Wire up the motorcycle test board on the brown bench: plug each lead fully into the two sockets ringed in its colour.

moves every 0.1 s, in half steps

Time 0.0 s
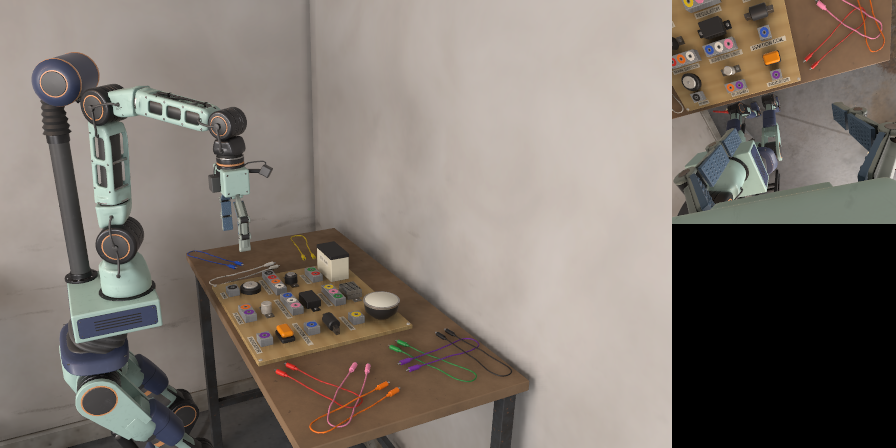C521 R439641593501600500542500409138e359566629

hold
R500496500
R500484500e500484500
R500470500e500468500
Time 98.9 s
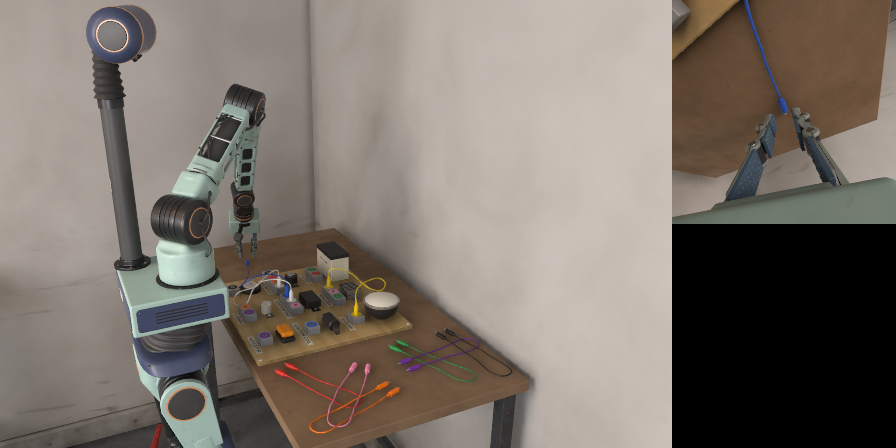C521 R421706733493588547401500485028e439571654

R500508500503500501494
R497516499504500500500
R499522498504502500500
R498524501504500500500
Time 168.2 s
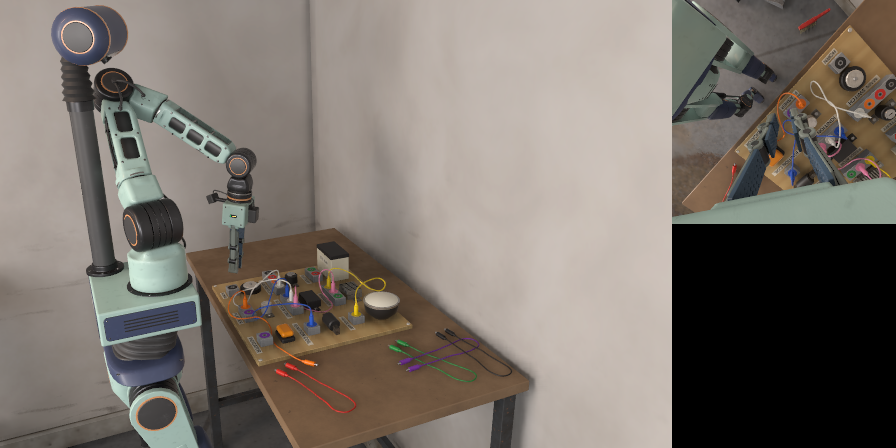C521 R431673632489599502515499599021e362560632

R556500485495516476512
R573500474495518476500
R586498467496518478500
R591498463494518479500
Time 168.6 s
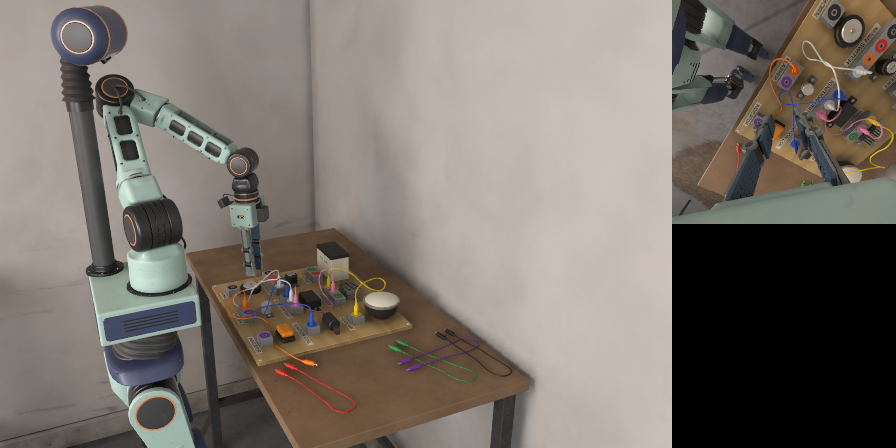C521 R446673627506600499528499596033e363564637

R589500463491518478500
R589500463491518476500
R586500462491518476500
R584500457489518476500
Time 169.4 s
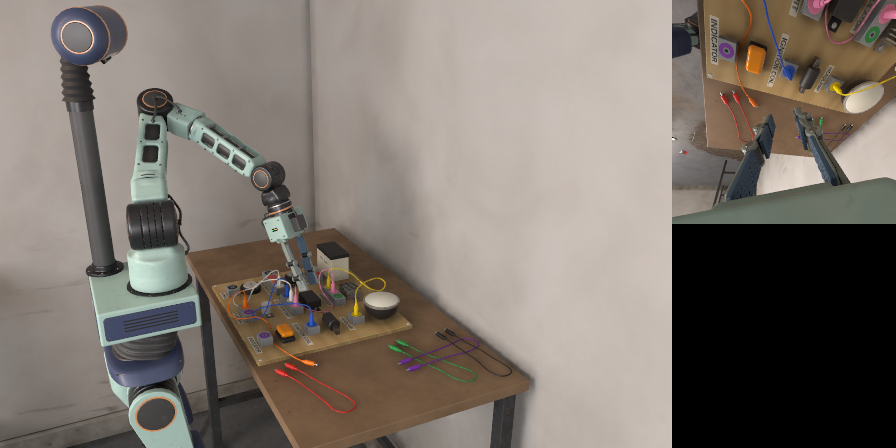C521 R481676608534592479553500585033e383576654

R545564440488516479500e559548535
R526572434486518480500e554552533
R508578432484518481500e547560531
R488576440485516482500e523578536
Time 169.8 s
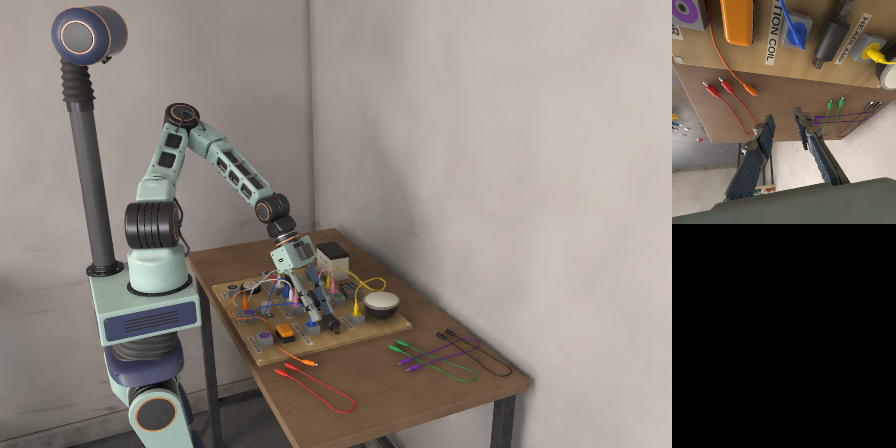C521 R488691594543583464564500577033e396587661

R473570446485516482500e494600539
R464560456485516484500e474598532
R462546468489514487500
R470532479493510492500
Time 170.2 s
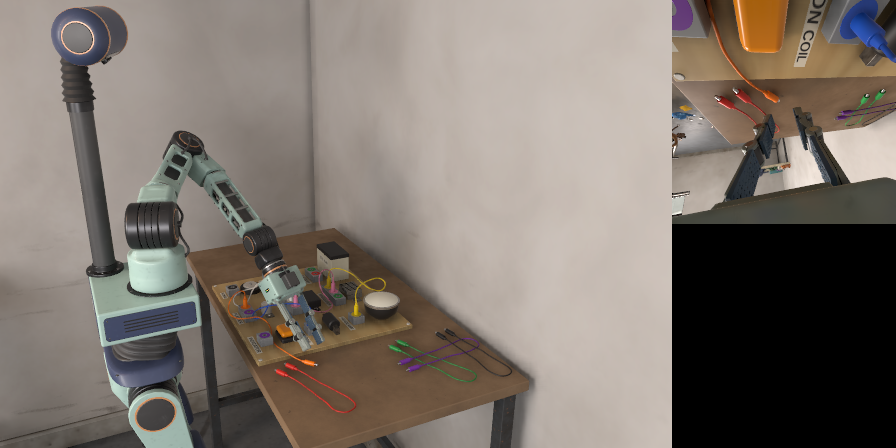C521 R481705585547573451572500569033e392607668

R480518488496504495500
R492510495
R497502497
R500500500501502502500
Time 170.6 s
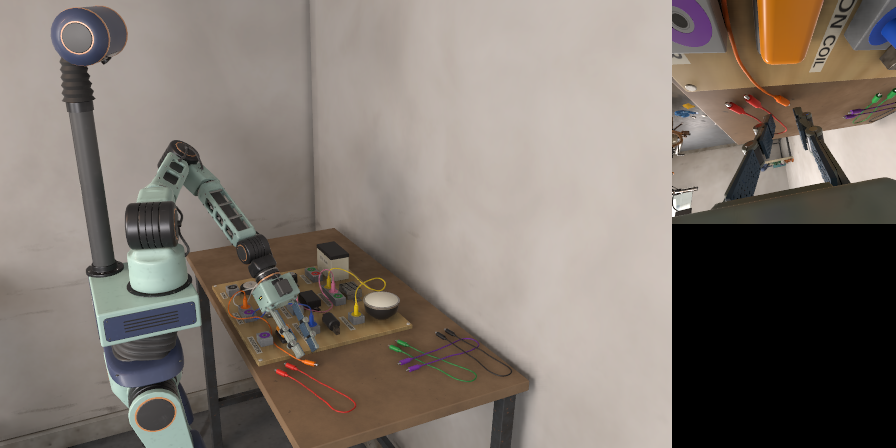C521 R479707583548571449574499568033e389612669

hold
hold
R500508500498500501496
R501514502
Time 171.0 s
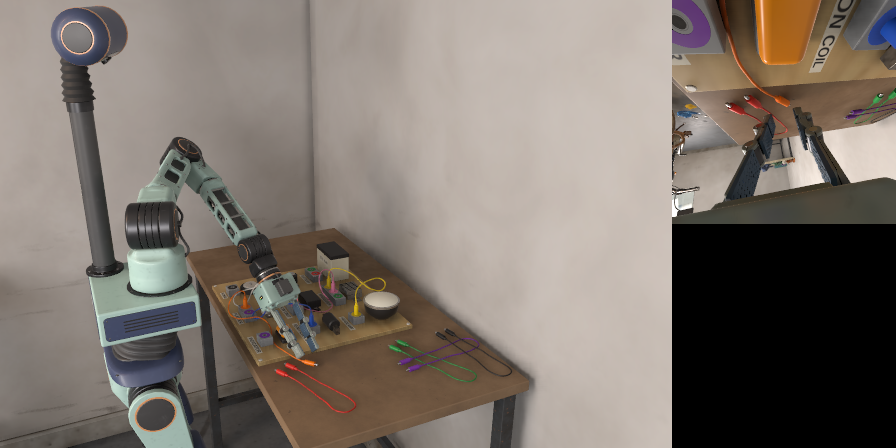C521 R479708583547571448574500567031e391610669

R501522504501498502500
R501524504
R501522502
R500518500
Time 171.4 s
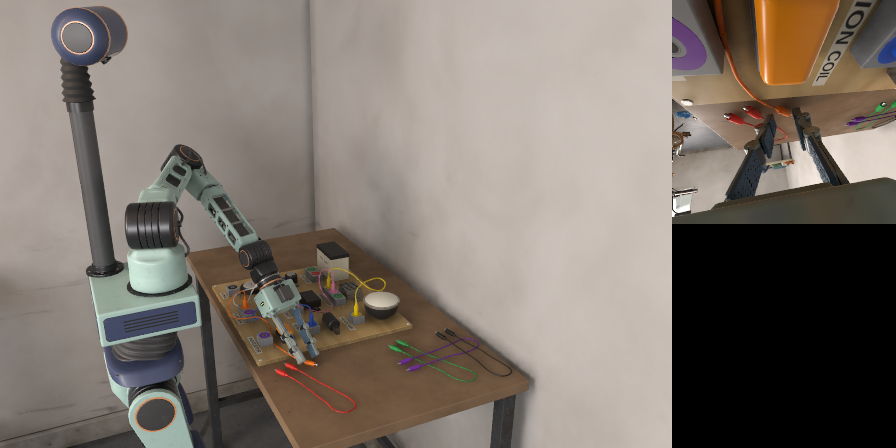C521 R479713583547571448574500568029e391616669

R500512500
R501508502
hold
hold
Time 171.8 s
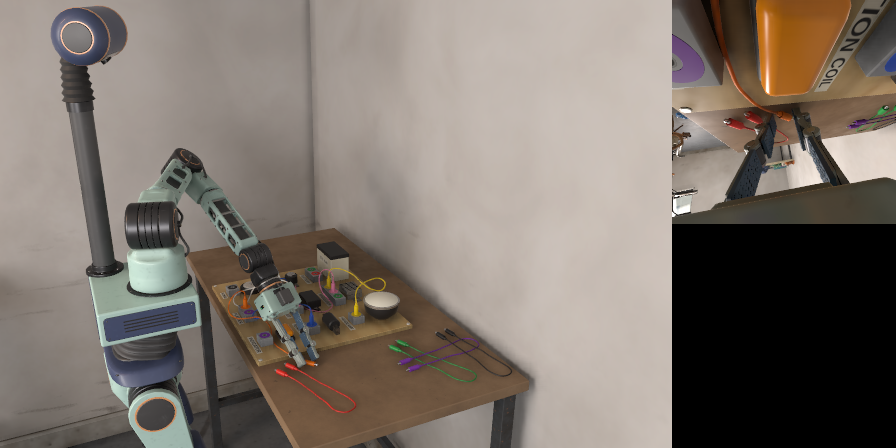C521 R479714583547571448574500568029e390618670

hold
R500502500501500502471
hold
hold
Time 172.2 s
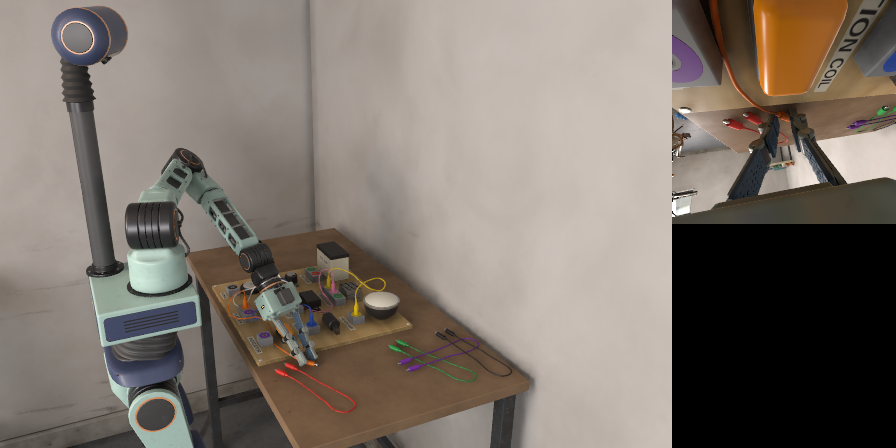C521 R479714584547572449574500568014e391618670

hold
hold
hold
hold
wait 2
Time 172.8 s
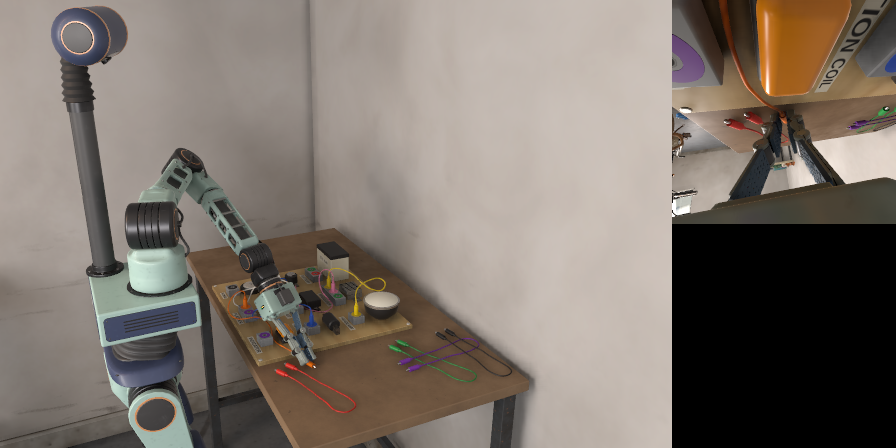C521 R479714583547572449574500568010e391618670

Re513484499
Re521474498
R501494502e522464496
R501482502e519456493
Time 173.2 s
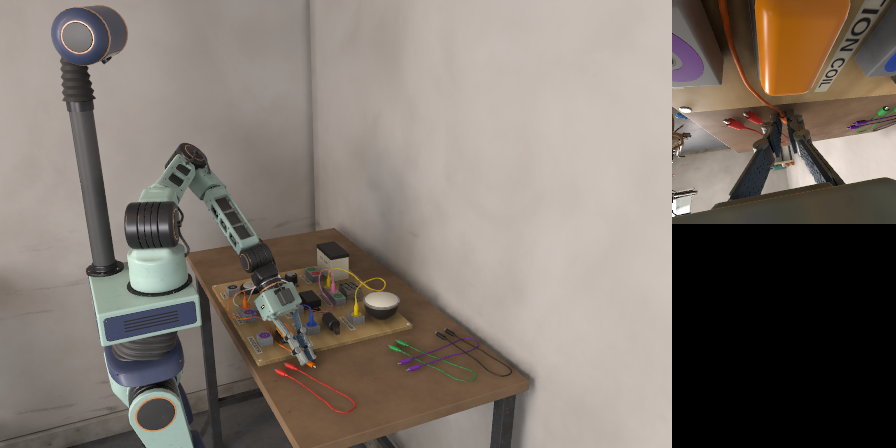C521 R479714584547572449574500568010e394613669

R503466503500502500500e528426485
R506448504503506503500e551380465
R508440505504508505500e580336435
R508446505507510506500e600324399
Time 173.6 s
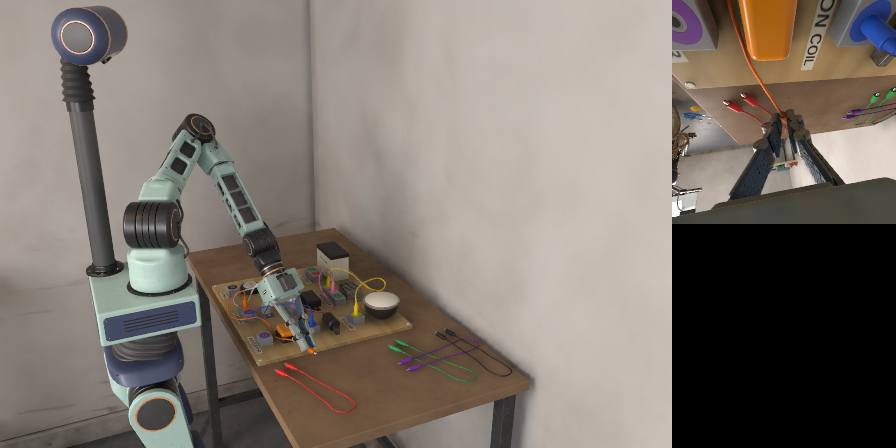C521 R480704585544574448576500565010e405588661

R509456507509512507500
R509458507509512507500
R510456509509512507500e545404384
R506444521514518508500e521412378
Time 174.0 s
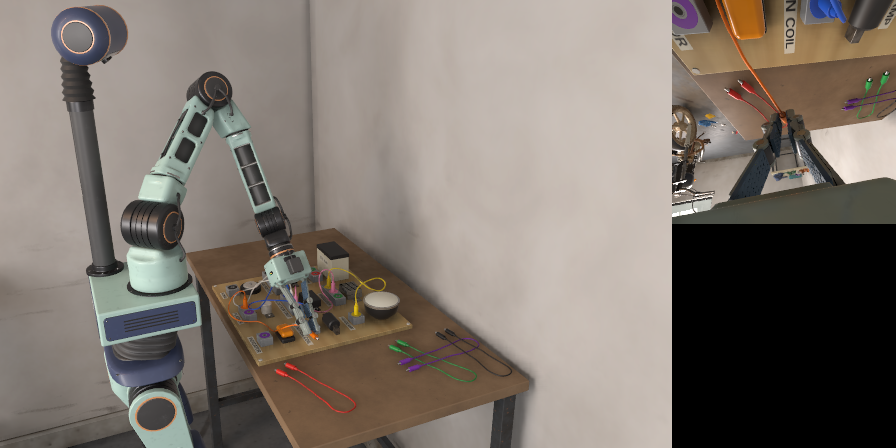C521 R482694586535579450582500558010e421560634

R501426540520524512500e506412360
R497416559523528515500e488428370
R492420572525528514500
R484436579524528512500
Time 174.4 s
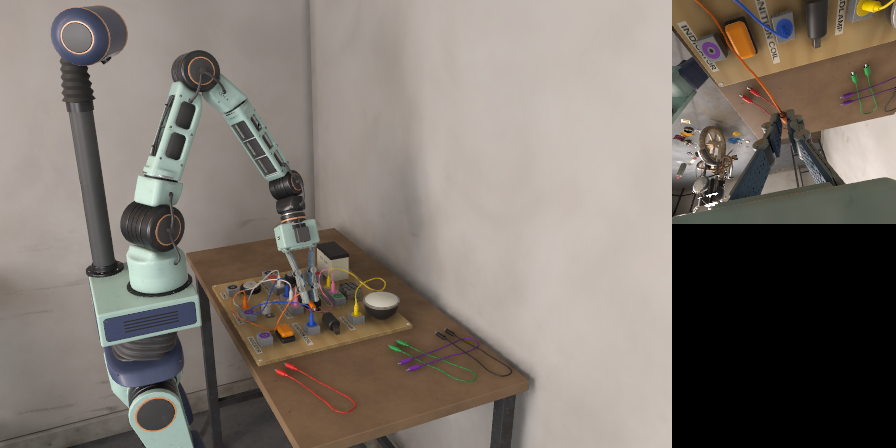C521 R481676597519589459591500541010e419544608

R480452581525528510500
R478472577527528509500
R478488575526528507500
R477500573526528505500
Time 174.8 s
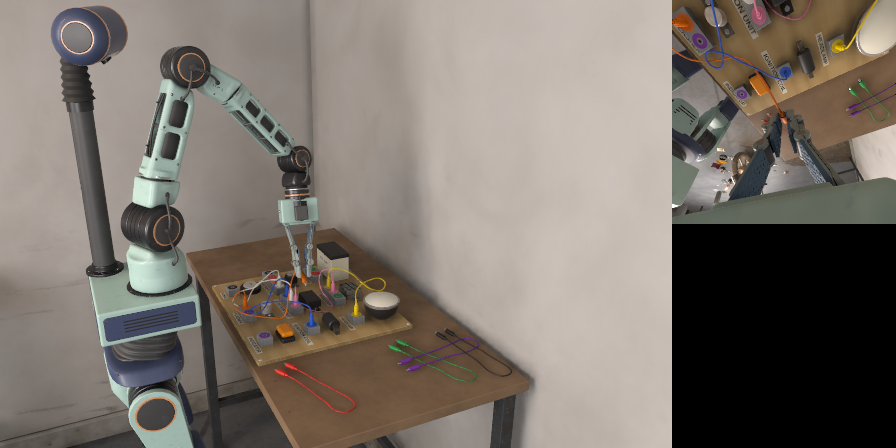C521 R477669614506596474598500521010e416541602

R475504574527528504500
R473504573527528504500
R472502571529528502500
R472502571528528500500
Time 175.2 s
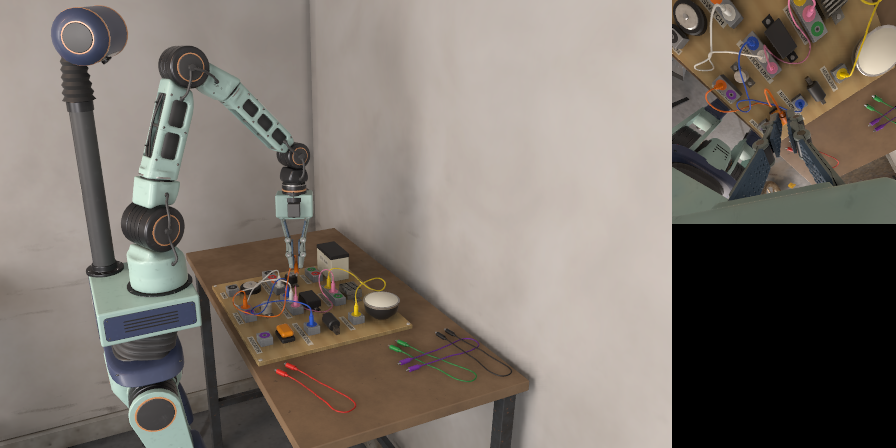C521 R471669630500600494600500500010e415541601

R470502572527528498500
R470502572527528498500
R469502570528528495500
R469502570528528494500
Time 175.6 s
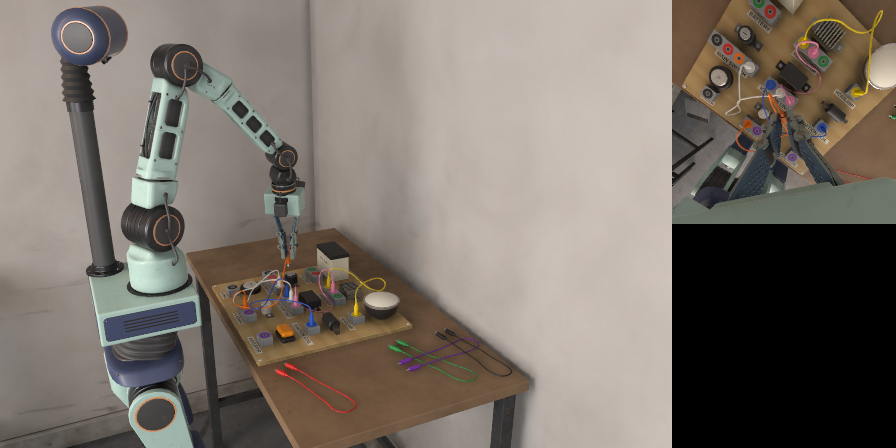C521 R465669644502599511598500481010e411540598

R467502571528528494500
R466504573527528492500
R467508571524528491500
R466518573525528488500
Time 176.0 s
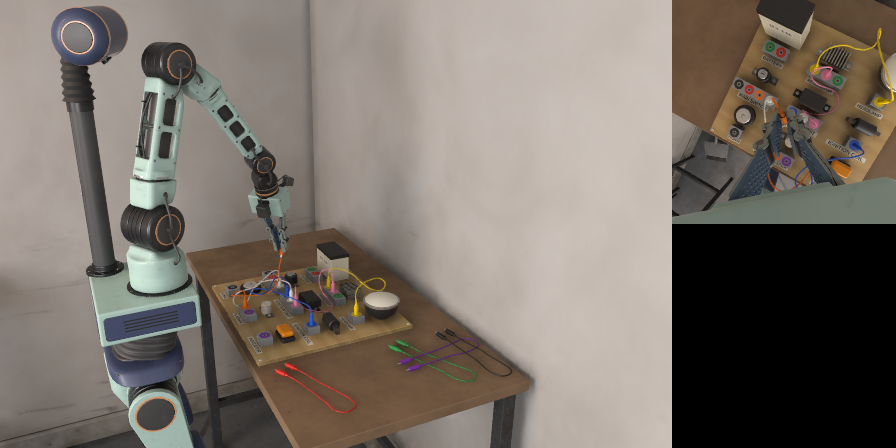C521 R457671662515594531591500458010e408539598

R466532573525526488500
R470552565523526487500
R473566558522526485500
R476574548523528482500e551550598
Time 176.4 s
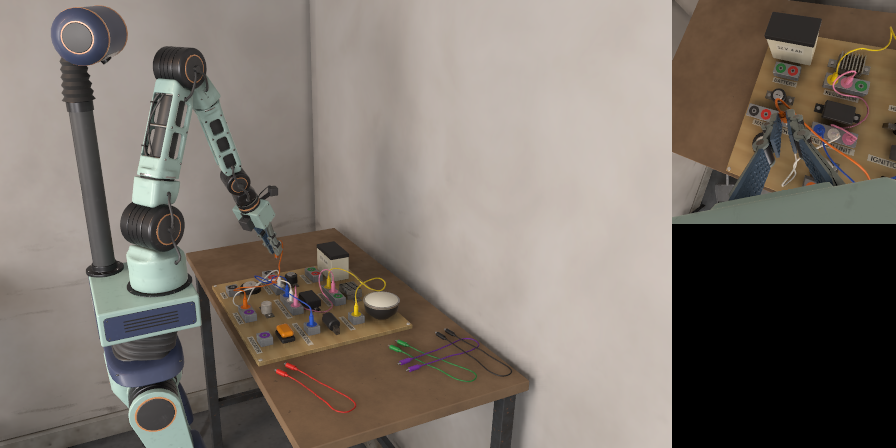C521 R451681676532585542580499440010e413543610

R478574537521528483500e540564613
R483566522519524484500e528570609
R490556508516520485500
R494540500511514489500
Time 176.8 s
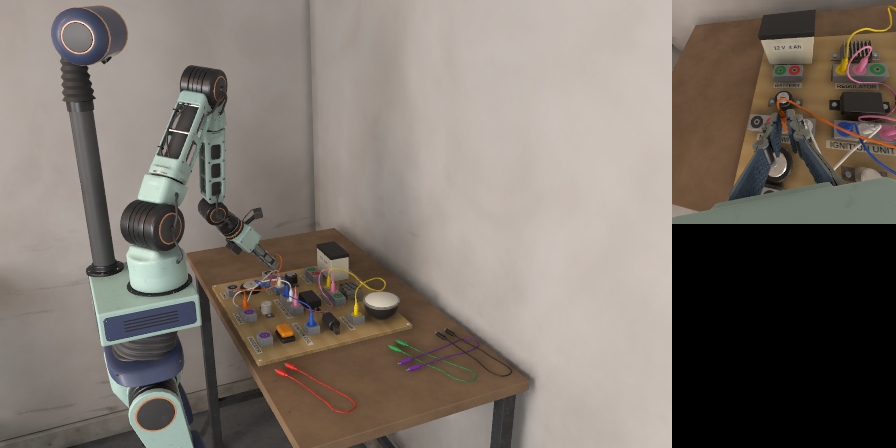C521 R448695681550574545567500426010e419558633

R496524500506510493500
R498510501503504497500
hold
R500500500
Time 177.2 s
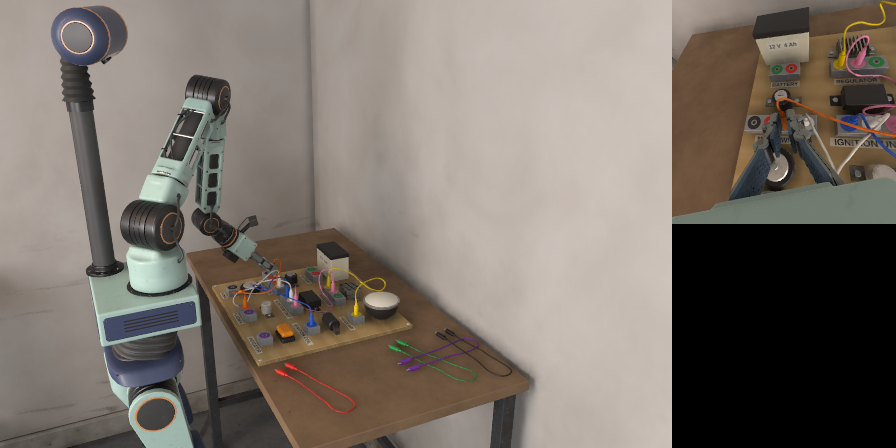C521 R447699681554571545564500423010e419563639

hold
hold
R502502499503500501500
R504506499507502506500
R502508499507502506500
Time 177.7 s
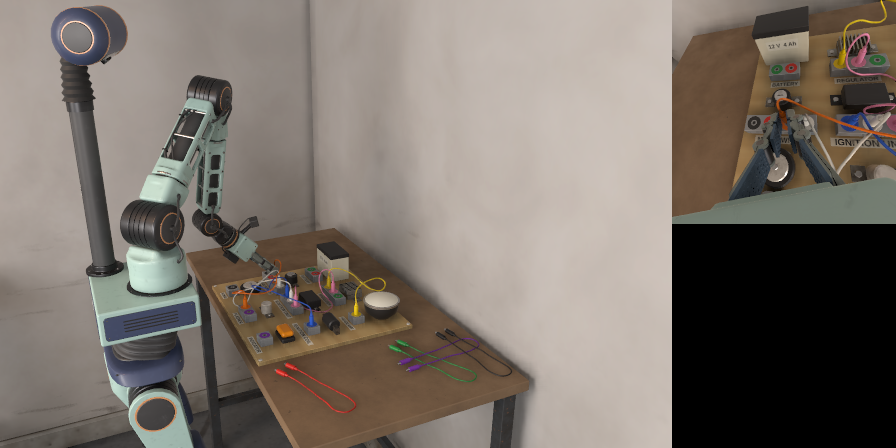C521 R447699681553571547563503423010e421563639

R500508500
R500508500
R503510501
R500514500
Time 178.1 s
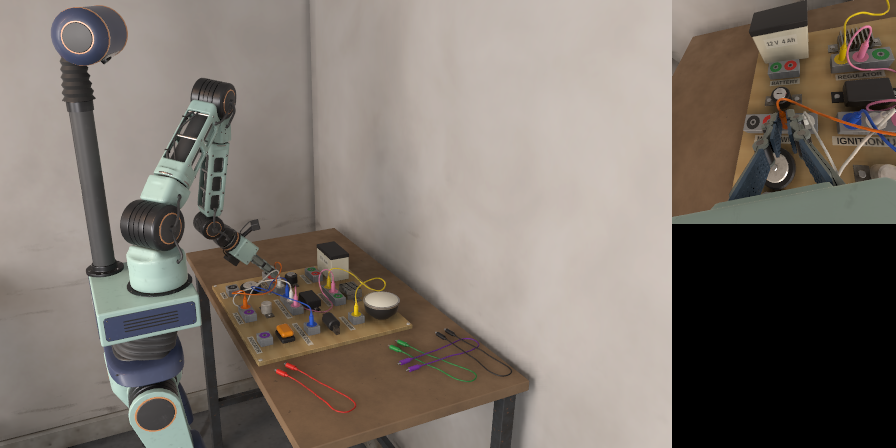C521 R448701681553571547563505423010e423565640

R500520500
R499522498
R500522500
R500522500
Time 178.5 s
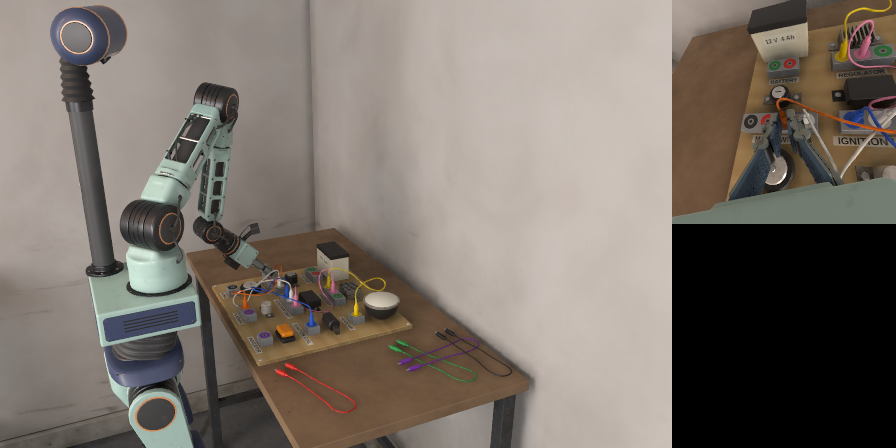C521 R448704681553569548563505423011e424569643

hold
hold
R499506498
R499500498
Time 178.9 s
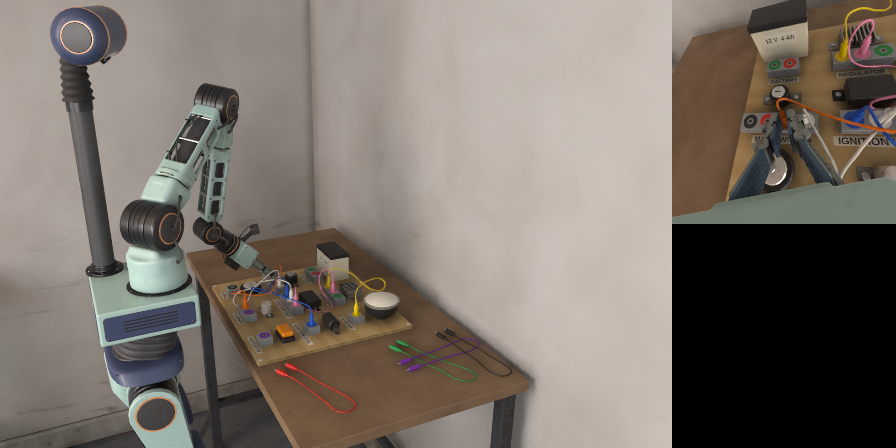C521 R448704681553569548563505423010e424568643

R499498498
hold
hold
R500498500500500500511
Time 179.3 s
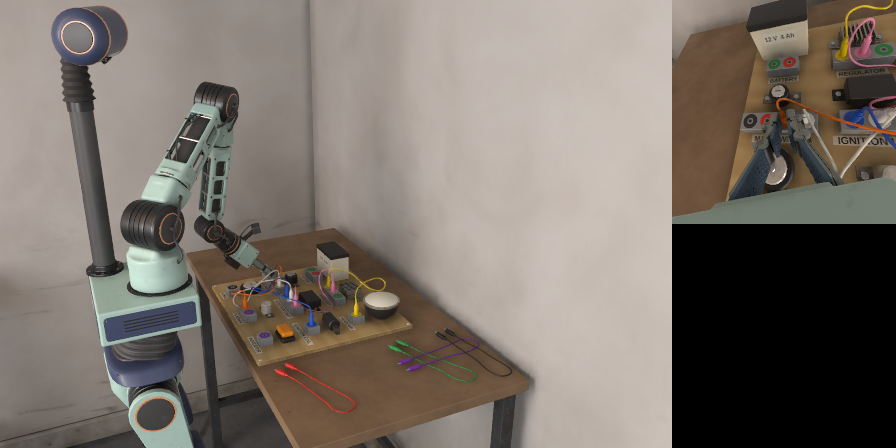C521 R448703681553571547563505423010e424567642

hold
hold
hold
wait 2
R498498501
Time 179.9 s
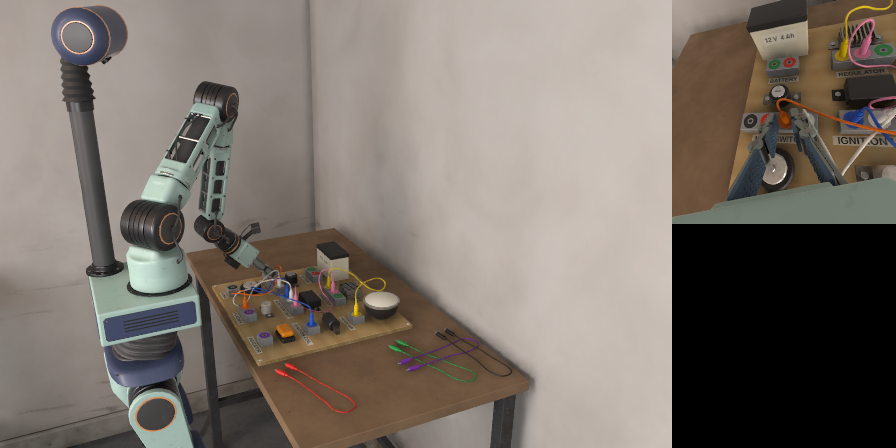C521 R448703681553571547563505423022e424567641

R497494503
R496476506
R491450505
R490426502497500503500
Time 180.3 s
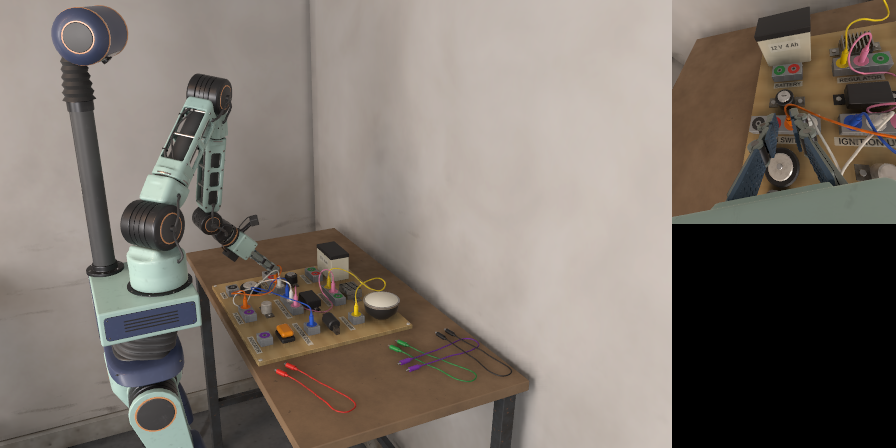C521 R446696682552571547563505423022e420562637

R492408497490500508500
R495414493485500512500
R495436493485500517500
R495454493483500517500
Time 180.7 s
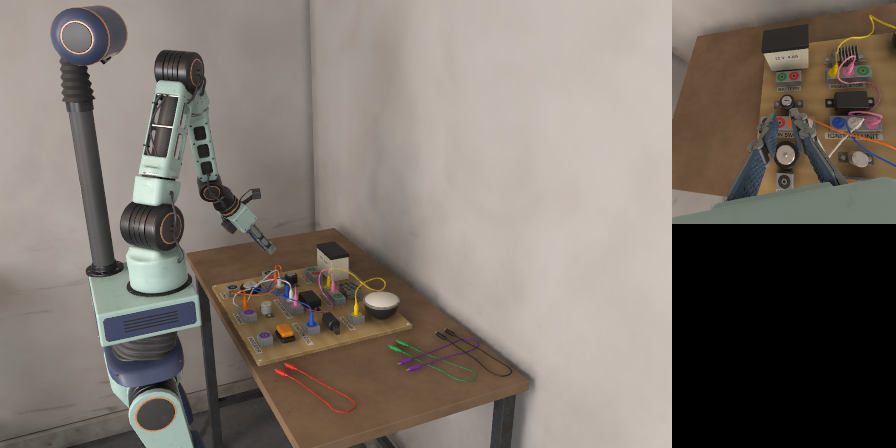C521 R445679680545580540563503422022e409545616

R498466494482500515500
R496478495485500517500e493488471
R496486495485500517500e515494477
R499490492483500517500e529498480
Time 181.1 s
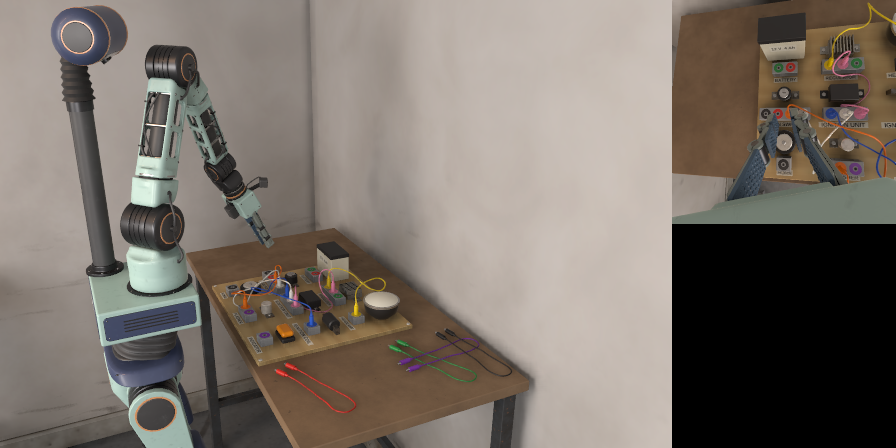C521 R444674680534589530563502422022e407541608

R496494491480498521500e546504486
R496498491477498524500e555508492
R497500493479498523500e551512499
R496500495483498517500
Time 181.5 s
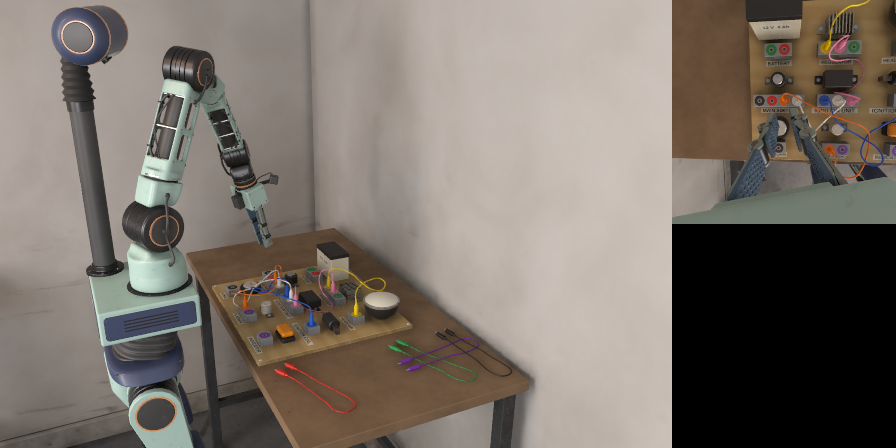C521 R444673678519597516563501422022e416543606

R497500497489498511500
R499500498496500506500
R499502498499500503500
R502500499
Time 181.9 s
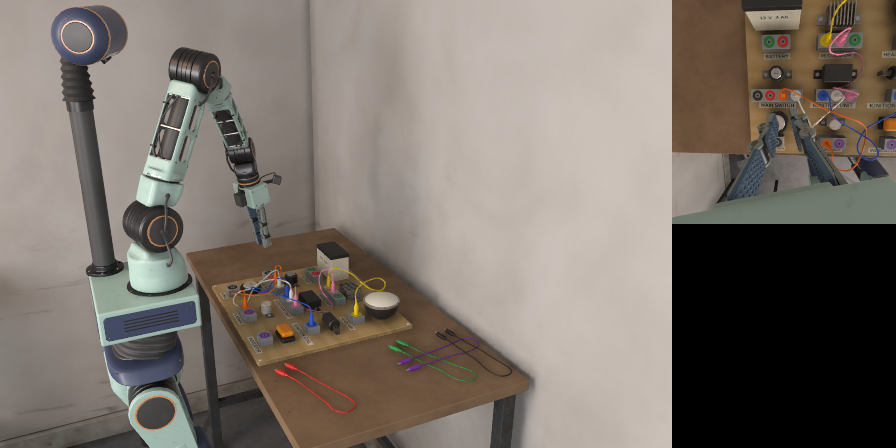C521 R444673677515598513563500423022e420544607

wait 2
R500500500
hold
B492500500
B477500500
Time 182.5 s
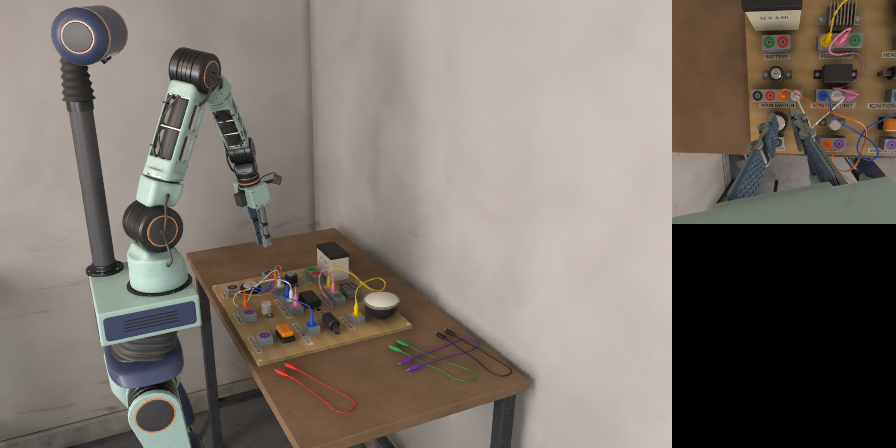C521 R443673677515598513563500423022e419544606

B463500499
B458500499
B464500499
B478500500
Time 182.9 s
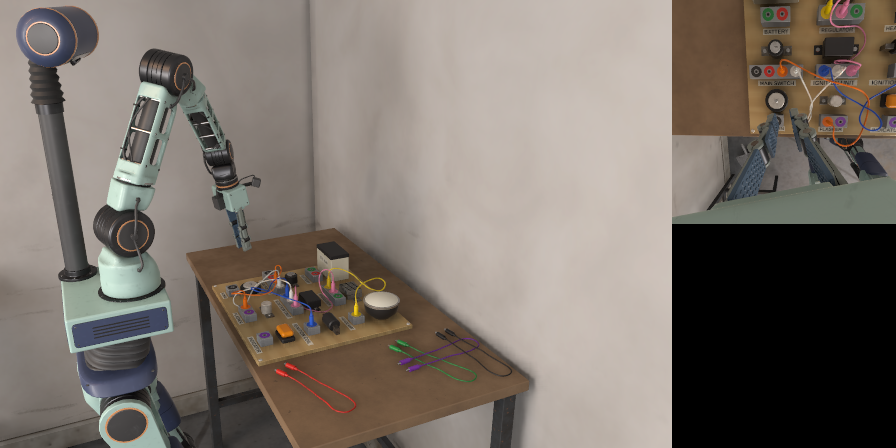C521 R428673670515598513563500423022e404544599

hold
hold
hold
hold
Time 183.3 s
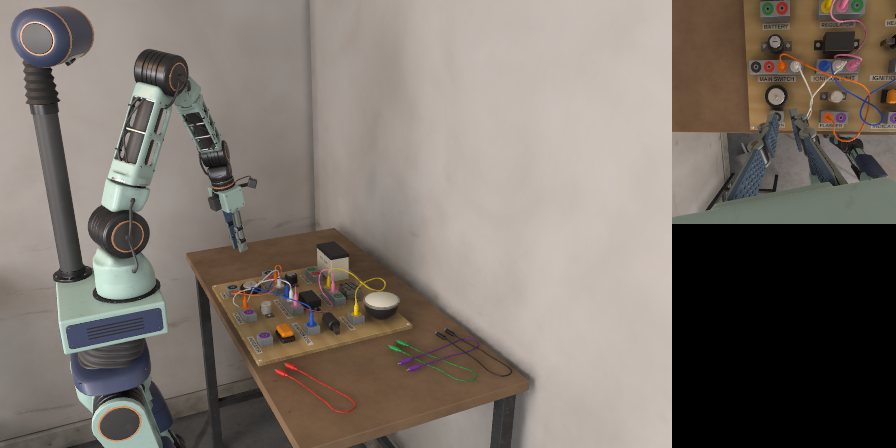C521 R427673670515598513563500423022e403544599

hold
hold
hold
R500500500499502503500
R501500497496508506500
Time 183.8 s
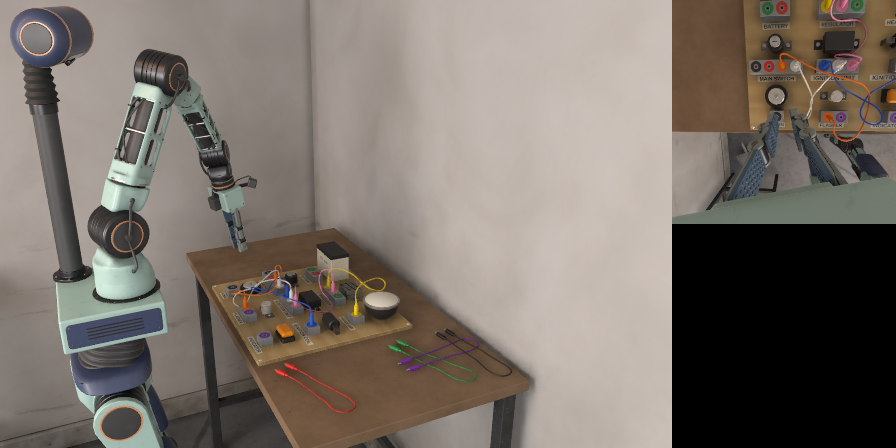C521 R427673670515598512563501422022e403544599

R505500492491516510500e530510499
R511500474491520514500e541510488
R520498458489522517506e541508478
R525498443489524517500e541508467
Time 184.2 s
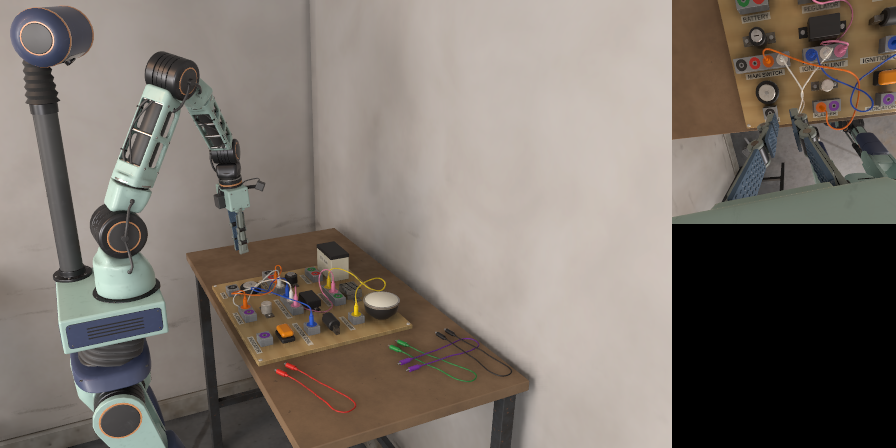C521 R429673664506600504551501414022e410546597

R528500433489524517500e545508455
R531500426492524518500e545508446
R532500423493524520500e546510441
R532500423493524520500e547516439
